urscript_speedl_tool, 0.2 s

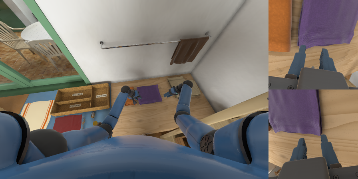R 319 803 430, -51 86 2, 85 50 15, 32. L 42 799 403, 49 86 14, 86 -50 9, 31. Base. Head 0 58. Camera 1698, 0 85 53, 100 0 0

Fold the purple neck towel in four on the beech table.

speedl(in_tool([0.011, 0.015, -0.003, -0.17, 0.31, -0.09]), a=5) # right
rq_move(163) # right
speedl(in_tool([0.086, 0.037, 0.006, 0.15, 0.19, 0.05]), a=5) # left
rq_move(166) # left
set_base([0.000, 0.000, 0.00])
set_head([0.00, 0.00])
